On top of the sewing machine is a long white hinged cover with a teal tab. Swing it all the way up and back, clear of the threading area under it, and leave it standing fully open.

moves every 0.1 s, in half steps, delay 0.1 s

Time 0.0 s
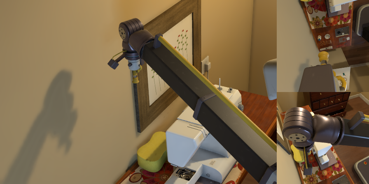C531 R486697598500600500584500446040e500657579

hold
R515504499503500505500
R540512498508500513500
R572522498513500523500
R595532497516500528500
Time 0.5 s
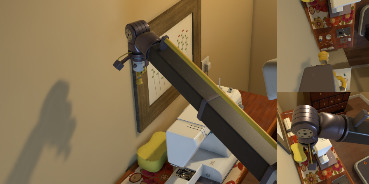C531 R491698598494600504584507447040e505658577

R609542500518500529500
R611546502518500529500
R609548508518500529500
R606550511517500531500
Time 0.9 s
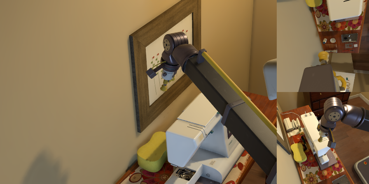C531 R513707598474595516580530449040e533667570

R605556513517500531500
R604558515518500529500
R599558519516500528500
R598562523516500528500
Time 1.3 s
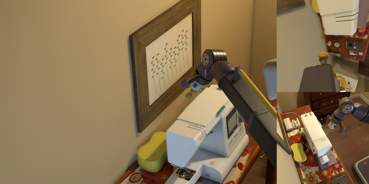C531 R534718601455585527572552454040e561682566

R597566525518502529500
R594566526518502529500
R591572532518500529500
R587574537518500529500
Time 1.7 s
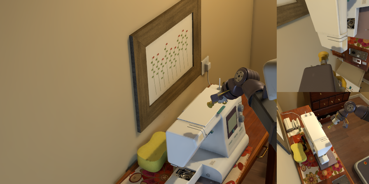C531 R553732606439570536559571461040e586699564

R580576539518500529500
R575578541516500528500
R564578544516500528500
R550576546515502526500
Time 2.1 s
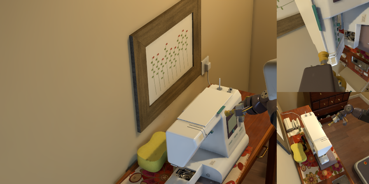C531 R570747614426551544542586471040e606721567

R528564543513502523500
R505548535511500518500
R493528523507500511500
R493512508503500505500
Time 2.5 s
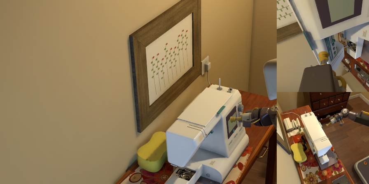C531 R574759622420535548529593479040e614739574

hold
hold
hold
R481496513
R464494526
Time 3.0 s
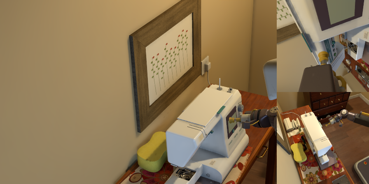C531 R574760623419534548527594479040e614742574

R459494529
R470496522
R479492512
R485490508
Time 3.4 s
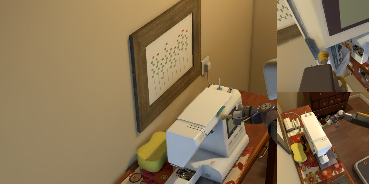C531 R566759628419534548528594479040e608741579

R492488504
R497486501
R497480501
R495474503
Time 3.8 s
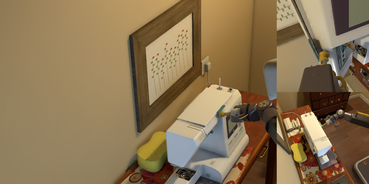C531 R565756629419534548527594479040e606739581

R492466506
R489458507
R484448510
R479442514
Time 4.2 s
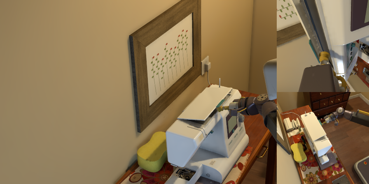C531 R563749630419534548528594479040e605733582

R469438519
R461440523
R451440528
R447448533
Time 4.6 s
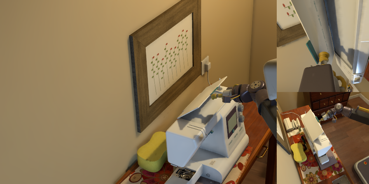C531 R556737634419534548528594479040e600722585

R441458538
R439466539
R440478537
R445488533
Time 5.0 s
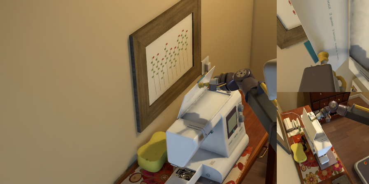C531 R544728642419534548528594479040e589714593

R455496528
R463500522
R472502516
R480502510
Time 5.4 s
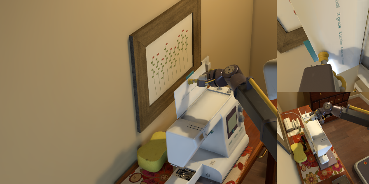C531 R535728647419534548527594479040e581713599

R492500506
R497500503
hold
hold
R500500500
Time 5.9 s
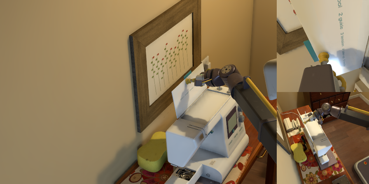C531 R534728648419534548527594479040e578713601

R508498496
R521494488
R542490474
R566484458
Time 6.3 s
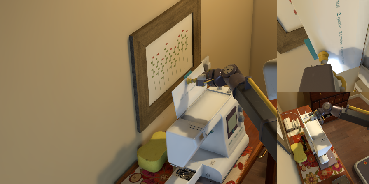C531 R536727647419534548527594479040e580713600

R584480447
R594478442
R587480446
R569484457
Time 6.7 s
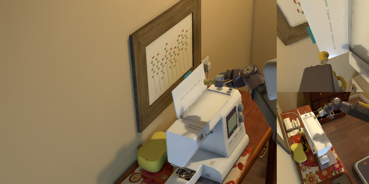C531 R553723636419534548527594479040e594710590

R545488472
hold
R505498497
hold
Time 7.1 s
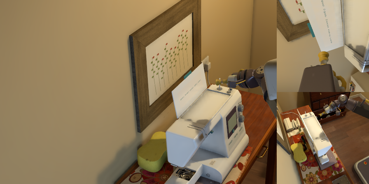C531 R561721631419534548527594479040e603708583

hold
hold
hold
hold
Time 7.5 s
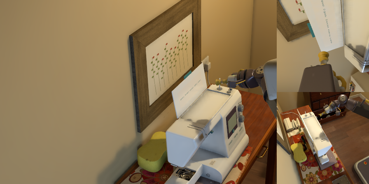C531 R561721631419534548527594479040e603708583

hold
hold
hold
hold
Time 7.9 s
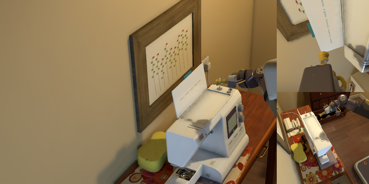C531 R561721631419534548527594479040e603708583

done
